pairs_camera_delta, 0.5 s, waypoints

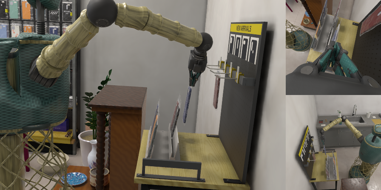R 246 -71 1531, -9 71 69, 99 15 -3, 1. Base. Camera 717, 5 -97 -23

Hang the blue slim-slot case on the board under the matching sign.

position x=+71 y=-27 z=-144 rotation rx=-0.7 ry=+1.1 rz=-5.2 grip=-1 | base forward=+0 left=+0 turn_left=+0.0
